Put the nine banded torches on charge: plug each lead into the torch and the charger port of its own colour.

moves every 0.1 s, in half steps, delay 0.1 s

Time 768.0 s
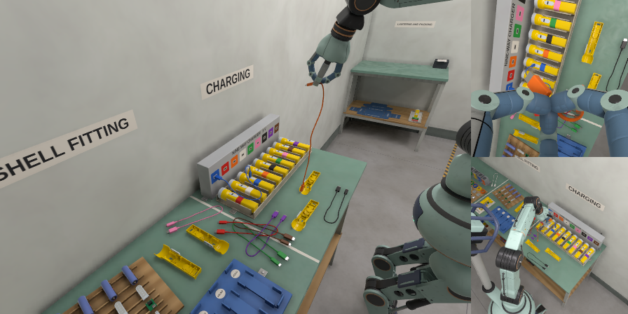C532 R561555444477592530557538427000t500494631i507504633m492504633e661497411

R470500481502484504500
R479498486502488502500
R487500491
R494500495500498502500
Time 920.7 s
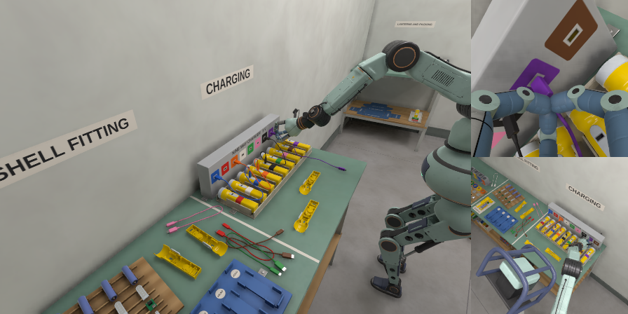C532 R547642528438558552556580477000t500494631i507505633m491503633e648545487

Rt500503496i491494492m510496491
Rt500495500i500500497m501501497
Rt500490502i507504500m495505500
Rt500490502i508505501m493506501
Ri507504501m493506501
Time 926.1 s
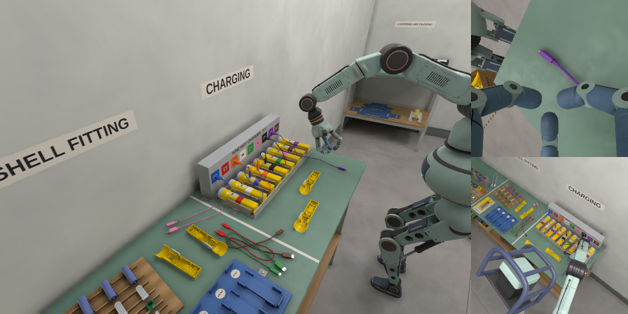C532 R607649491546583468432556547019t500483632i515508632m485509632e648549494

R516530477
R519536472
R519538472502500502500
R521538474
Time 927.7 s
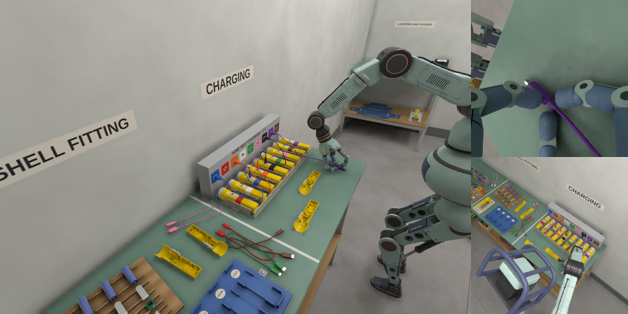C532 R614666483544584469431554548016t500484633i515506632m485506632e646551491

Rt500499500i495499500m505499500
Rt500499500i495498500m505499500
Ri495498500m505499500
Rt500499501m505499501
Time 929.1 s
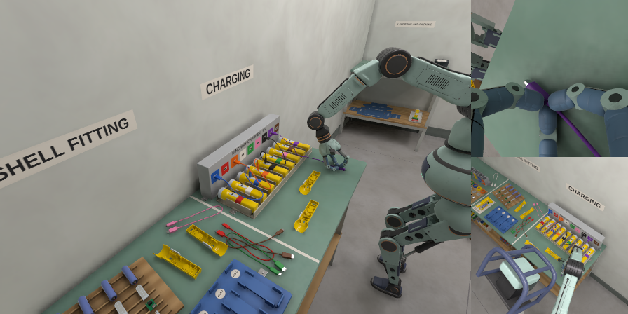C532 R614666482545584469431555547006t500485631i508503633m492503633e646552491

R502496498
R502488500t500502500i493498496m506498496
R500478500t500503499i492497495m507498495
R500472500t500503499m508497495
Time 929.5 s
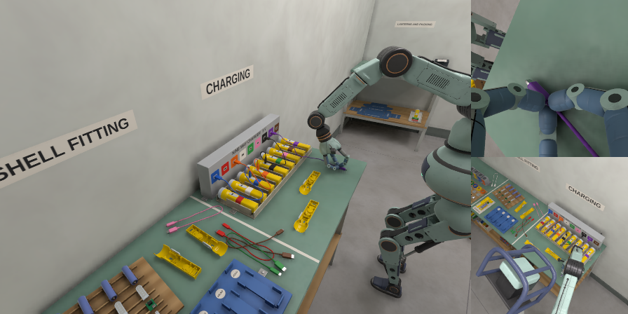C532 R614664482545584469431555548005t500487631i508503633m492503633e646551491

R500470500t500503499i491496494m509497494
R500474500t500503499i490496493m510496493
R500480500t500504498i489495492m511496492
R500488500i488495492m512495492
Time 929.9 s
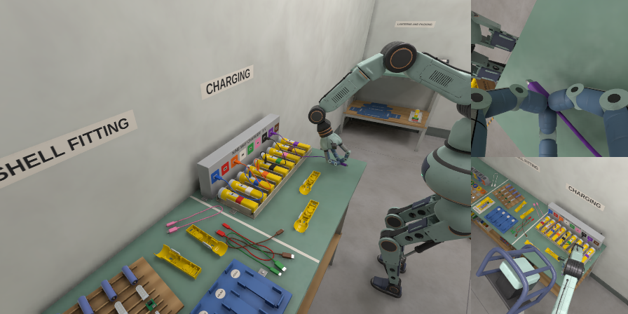C532 R614658482545584469431555548003t500489630i508503633m492503633e648547491

Rt500504499i487495491m512495491
Rt500504499i487495490m513495490
Ri486494489m514495489
R498498502t500504498
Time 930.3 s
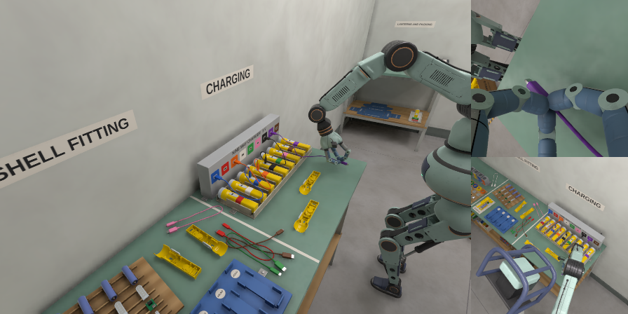C532 R614657482545584469431555548001t500491629i508502633m492502633e649546490

R495484506507494509500t500503499i487495491m513496491
R491468511514486521500
R486452517517476530500
R482444522519468534500
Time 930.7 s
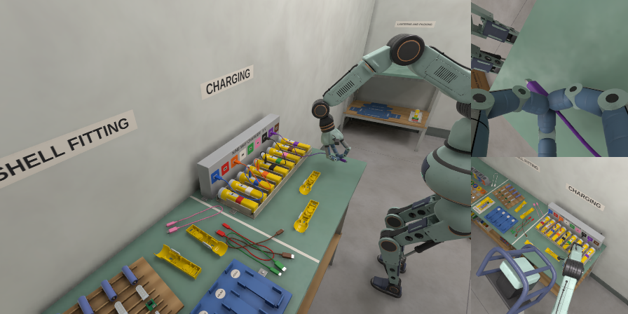C532 R613653484538590478422544545001t500491630i508502634m492502634e651540489

R477440528518460538500
R475440534516454540500
R468444539513448537500
R464454545509444535500
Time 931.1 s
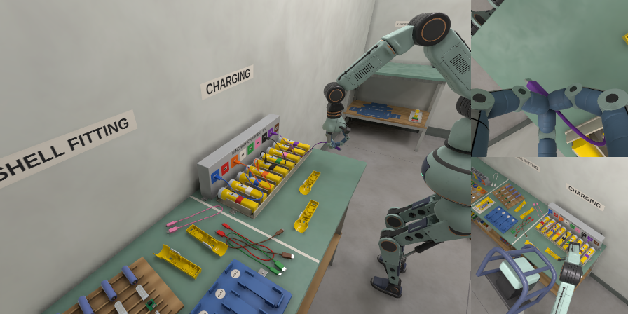C532 R607640492513599498403514520001t500491630i508502634m492502634e663524485

R459466550503444532500
R456474556501444528500
R454486556497444528500
R455494554493446527500
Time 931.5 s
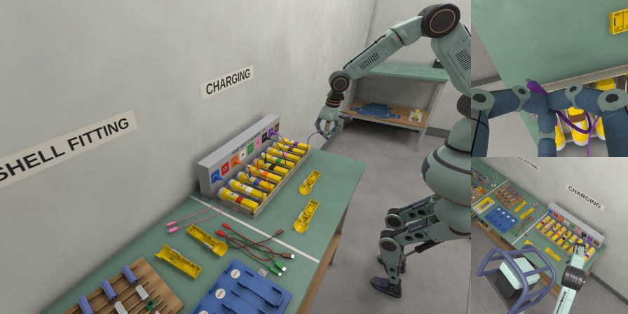C532 R597633503490599500403490478001t500491630i508502634m492502634e670518487

R459500550491452527500t500504498i486495490m514495490
R463502547489456527500t500503499i487495491m513496491
R463502547485458529500
R464504545481460528500t500504498i486495490m514495490
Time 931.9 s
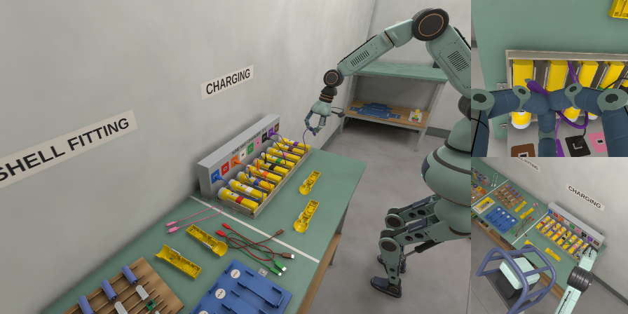C532 R586633515470594482424465445001t500491630i508502634m492502634e669523498

R459504548475462532500t500505497i485494488m515494488
R455504550466462537500i484494487m516494488
R455504550460466536500t500506496i483493486m517493486
R457508548461470534500
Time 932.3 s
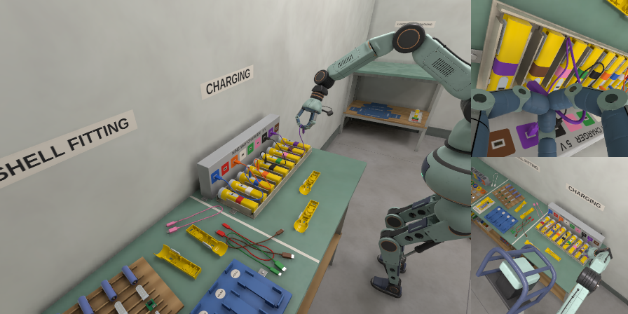C532 R576633525457576451453435440001t500491630i508501634m492501634e664539514

R462516539465478527500
R469526531474486520500
R474536524487494511500
R478544518496498504500
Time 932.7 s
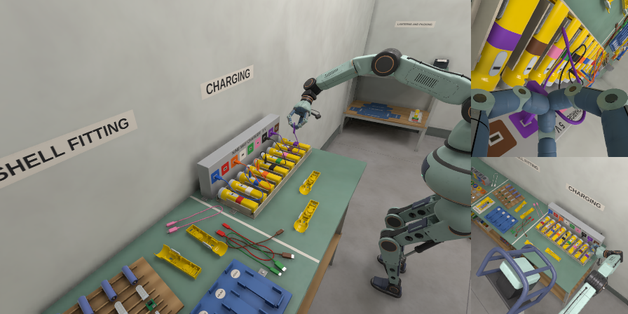C532 R569636531454559434470420449001t500491630i508501634m492501634e659558523

R485540511t500505497i485494488m515495488
R489530507t500504498i486495490m513496490
hold
R498504500
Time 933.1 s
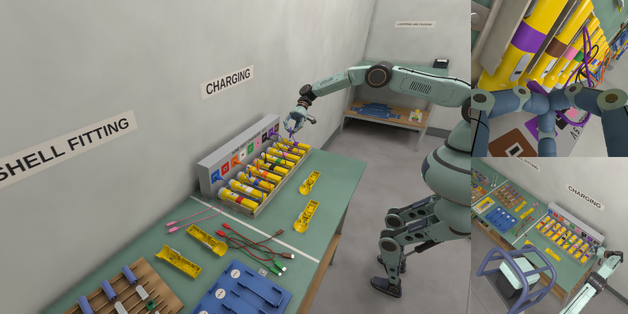C532 R566644534454558433471419450001t500491630i508501634m492501634e657572526

hold
hold
R508504505
R511510509498498502500
R507510507
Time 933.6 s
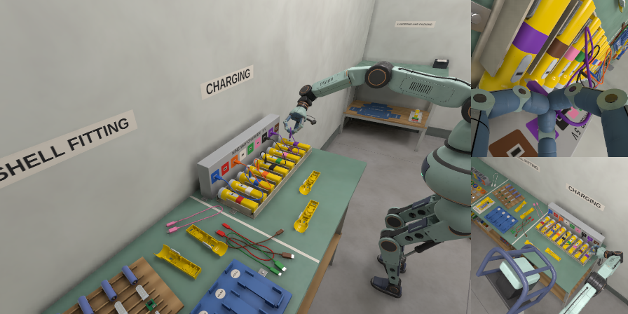C532 R566644534454558433471419449001t500491630i508501634m492501634e657572526

R500508502
R494506497
R490506495
R488506495
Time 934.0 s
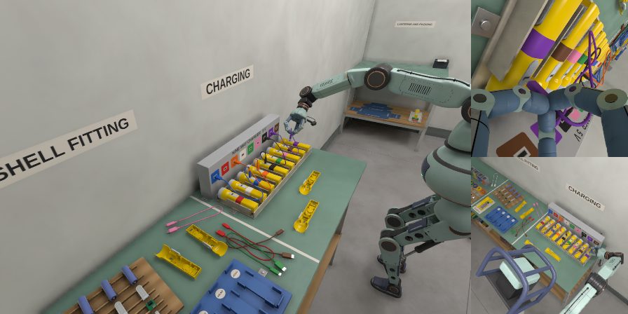C532 R567646535454557432472418450001t500491630i508501634m492501634e657575527

R490508495
R496512496
R500514498t500504498i485494489m515494489
R502514500t500505497i484493487m516493487
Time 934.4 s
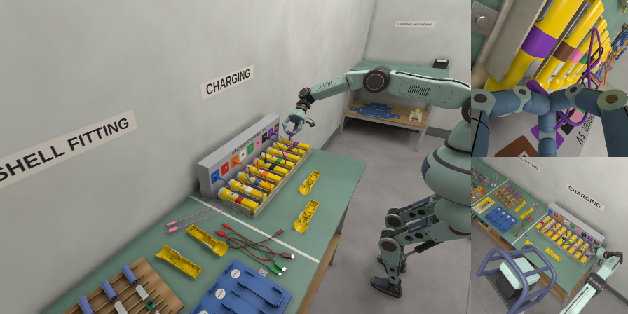C532 R565647534454557432472418450000t500492629i507503634m492502634e656577527

Rt500506497i483491486m518492486
hold
hold
R498508500504500496500i483491485
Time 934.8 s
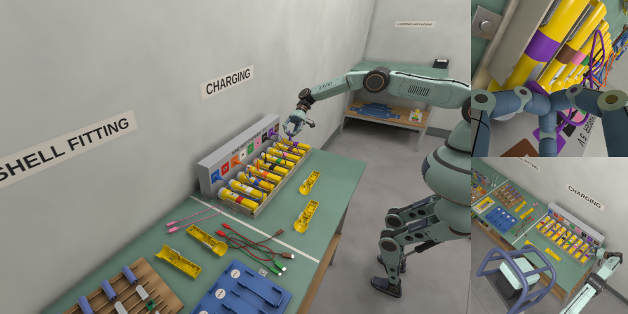C532 R566648534454557432472418450000t500492630i507503635m492502635e656578527

R498512500509500495500
R500516500511500495500
R500518500511500493500
R498522500511500491500
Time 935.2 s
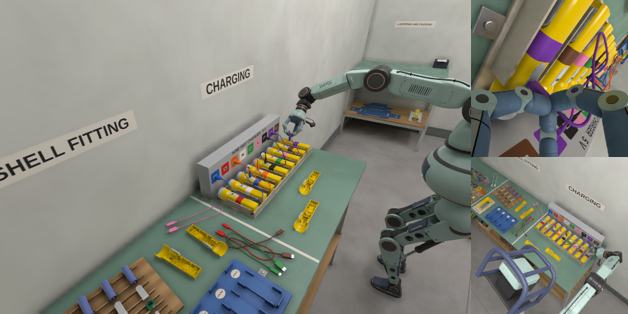C532 R566649534456562435470421446000t500493630i507504635m492503635e656576526

R498524500511500493500
Ri482490486
hold
R498516498
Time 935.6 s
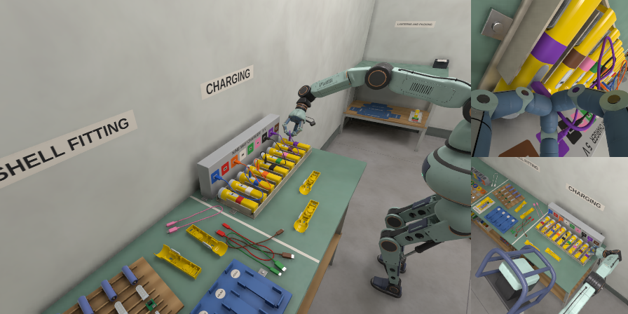C532 R566649534458567439468426441000t500494630i508505634m492504634e655573525

R498510498
R498504498
R498498498
R498498500
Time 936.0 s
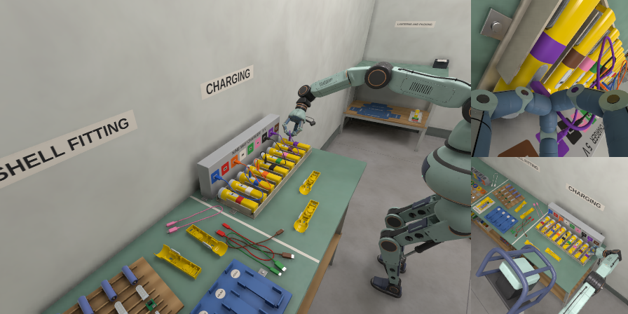C532 R566649534458567439467426441000t500493630i508503634m492503634e655572524

Rt500506496
Rm518492485
hold
hold
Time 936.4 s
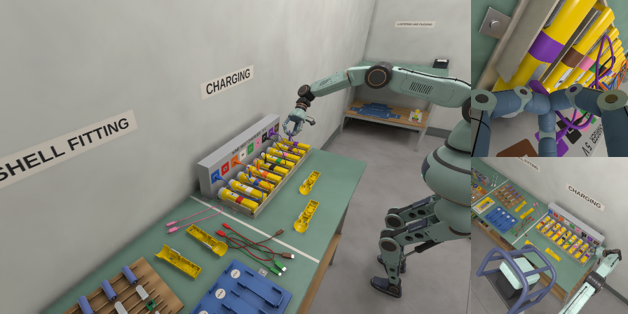C532 R566648534458568439467426441000t500492631i507502635m492502635e655572524

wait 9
Rm518493486
Rt500502498i489495490m512496490
Rt500496500i500502495m501502495
Rt500491502i507506498m494506498
Ri508507499m493507499
Rt500493503m493506501
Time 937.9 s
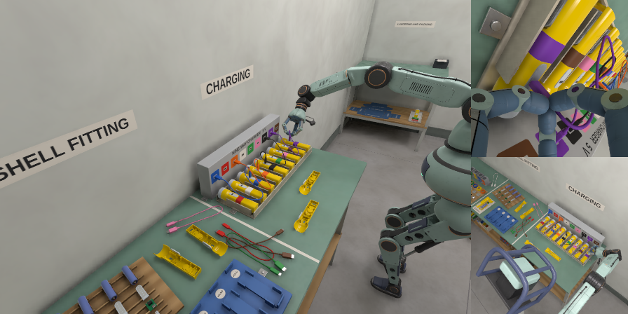C532 R566649534458568439467426441005t500489630i509504632m491504632e655572524

Rt500498501i503502501m497503501
Rm499501500
R502496504
R512480517
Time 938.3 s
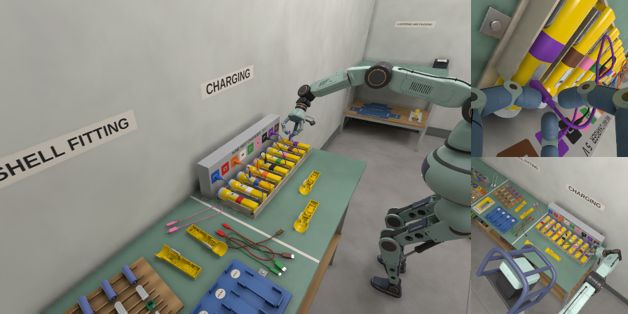C532 R566648534458568439467426441019t500483633i515509633m485509633e656572524

R525462533504502496500
R535444550515510489500
R543434552526518482500
R549430531530524477500
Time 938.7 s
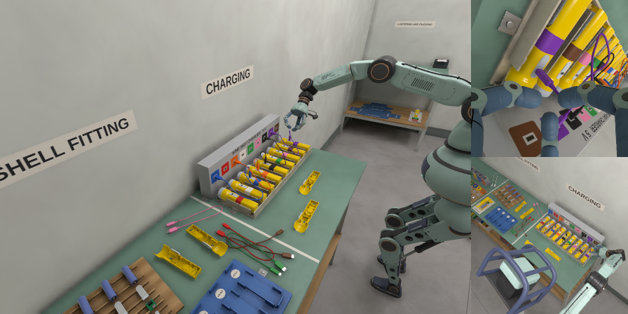C532 R570641541459572444462431439019t500483633i515509633m485509633e659563525

R556434503533530471500
R556448463533534467500
R553462433531536467500
R552470419528540464500
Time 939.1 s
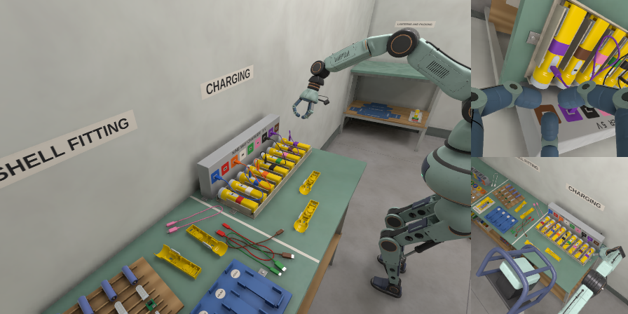C532 R584627541468591476433460437019t500483633i515509633m485509633e669529509

R550474414522542464500
R547476412518544464500
R549474408516548459500
R549474408512550457500
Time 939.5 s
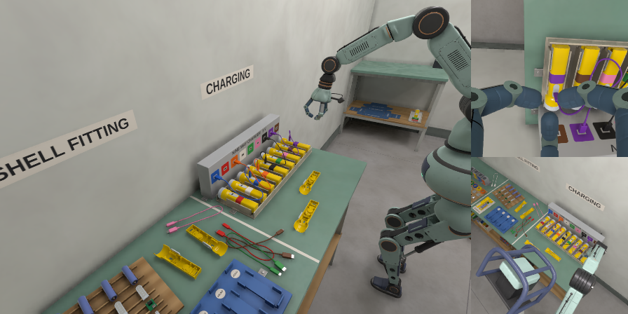C532 R594622526486599496412486456019t500483633i515509633m485509633e673519497

R551472404508550457500
R554474403504550454500
R554474403501548452500
R551474408496542453500
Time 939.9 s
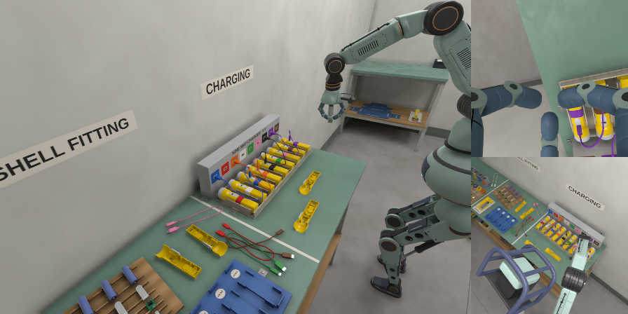C532 R607616506518598503402518491019t500483633i515509633m485509633e672517487

R544476416494534457500
R539480429493526463500
R532486443493518471500
R520490460494512479500
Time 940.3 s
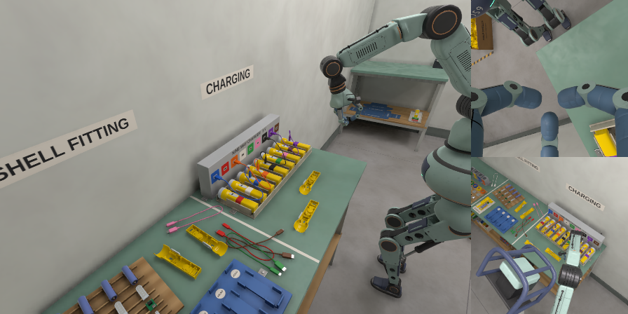C532 R618610488546588493413547515019t500483633i515509633m485509633e668519483

R513494473497508488500
R507498487499504494500
hold
hold
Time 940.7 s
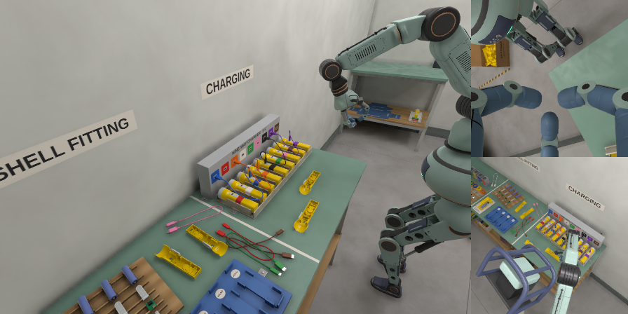C532 R621608481554583488419555520019t500483633i515509633m485509633e666520482

hold
hold
B500502500
B500505500
B500508500
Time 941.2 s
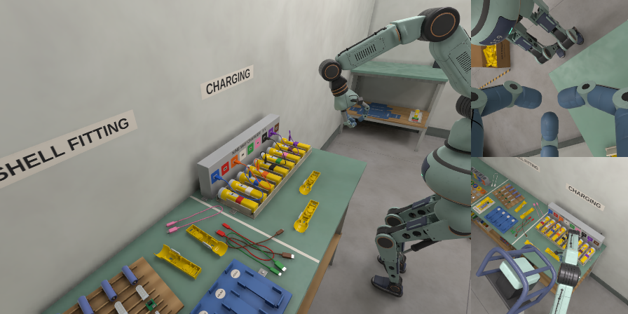C532 R621608481554583487419556519019t500483633i515509633m485509633e666521481

B500510500
B500512500
B500514500
B500516500
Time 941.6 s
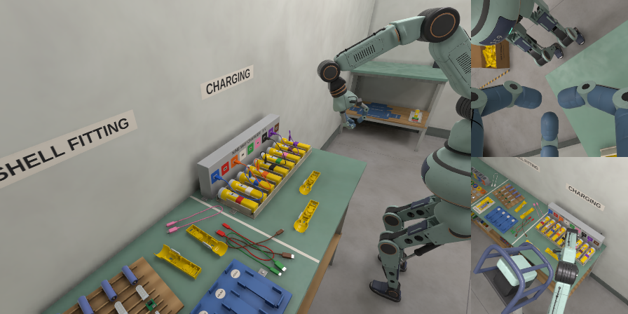C532 R618608477554583487419556519019t500483633i515509633m485509633e663521477

B500519500
B500521500
B500522500
B500524500
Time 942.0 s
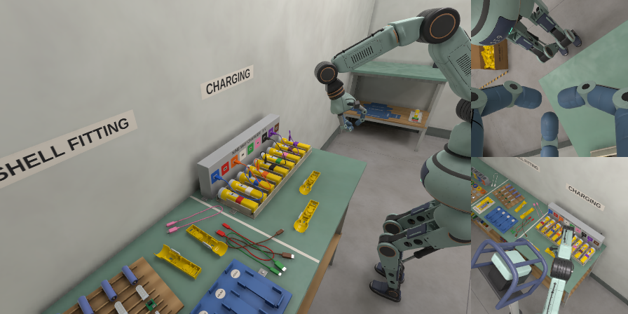C532 R614608471554583487419556519019t500483633i515509633m485509633e659520472

B500526500
B501528500
B501530500
B500532500
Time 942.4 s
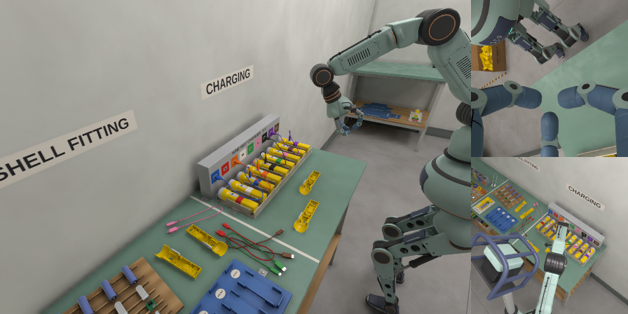C532 R606608461554583487419556519019t500483633i515509633m485509633e650520460

B500533500
B500534500
B500535500
B500536500
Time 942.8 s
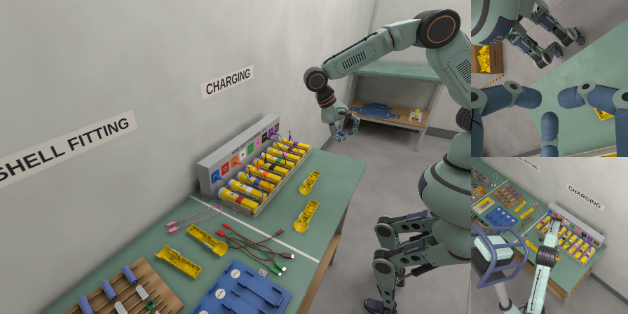C532 R598608450554583487419556519019t500483633i515509633m485509633e643521451

B500537500
B500538500
B500538500
B501539500
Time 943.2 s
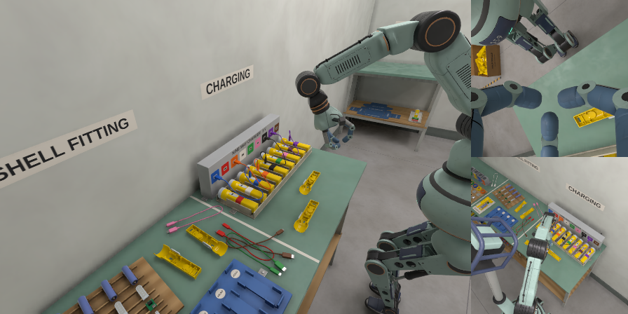C532 R587608436554583487419556519019t500483633i515509633m485509633e631521434

B501539500
B500539500
B500539500
B500540501
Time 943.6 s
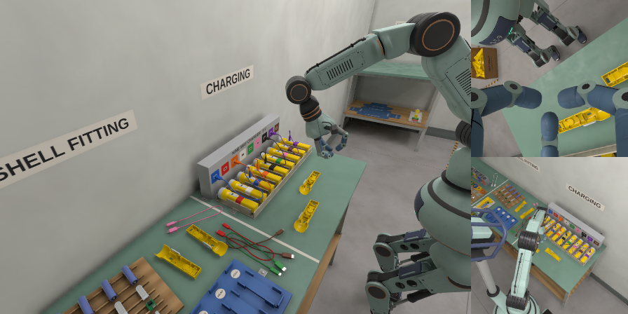C532 R578608424554583487419556519019t500483633i515509633m485509633e623520424

B500540501
B500539500
B500538500
B500537500
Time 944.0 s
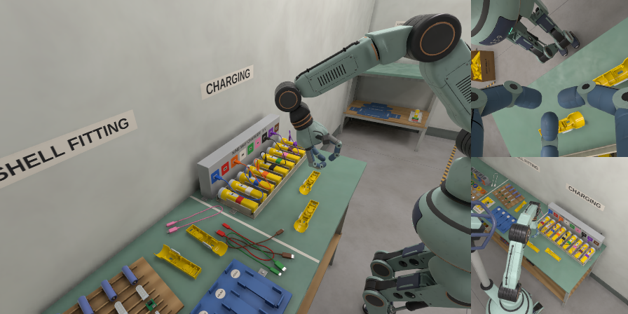C532 R566608407554583487419556519019t500483633i515509633m485509633e610521406

B500537500
B501536500
B501535500
B500533500
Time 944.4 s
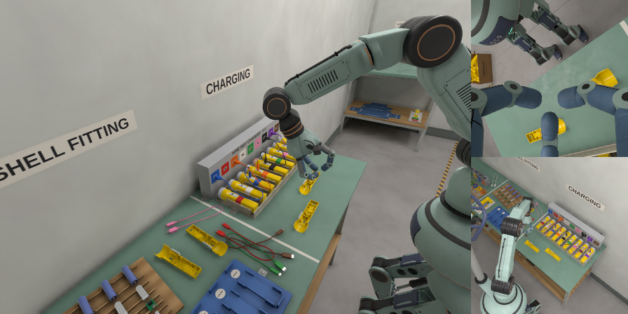C532 R556608394554583488419556519019t500483633i515509633m485509633e600521393

B500532500
B500531500
B500530500
B500527500
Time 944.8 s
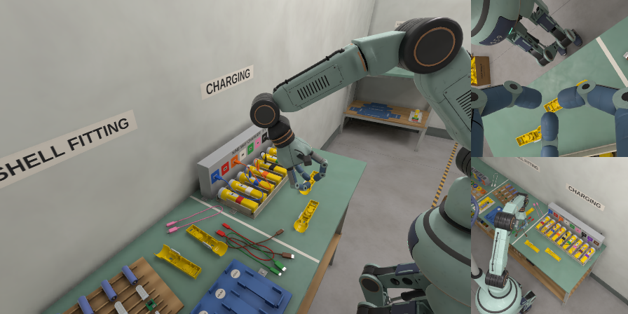C532 R549608384554583487419556519019t500483633i515509633m485509633e594521385

B500526500
B500524500
B500522500
B500520500
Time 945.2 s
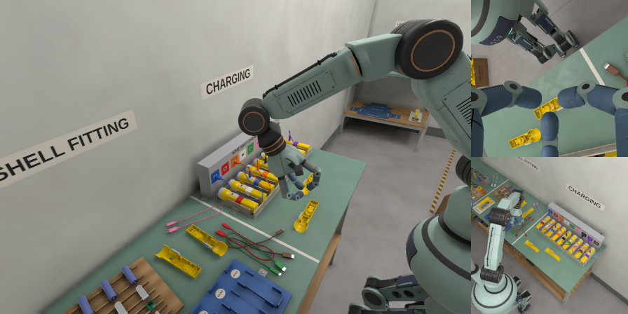C532 R541608374554583488419556519019t500483633i515509633m485509633e586521374

B500518500
B501516500
B501514500
B500512500
